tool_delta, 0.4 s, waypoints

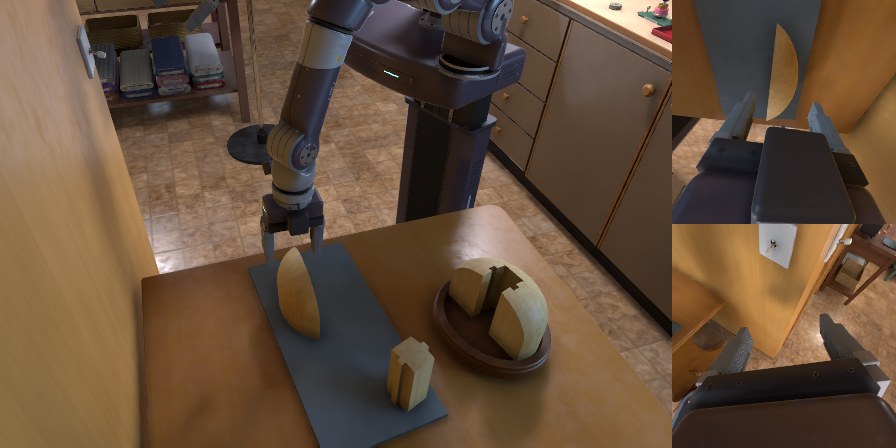R -363 408 1202, -63 55 -55, -77 -32 56, 94. L -74 655 681, -5 100 -2, -95 -6 -32, 76. Base. Camera 816, 0 65 76, 100 -1 0

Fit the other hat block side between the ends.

R500500500500500500500 L500497594500500500500 B500500500
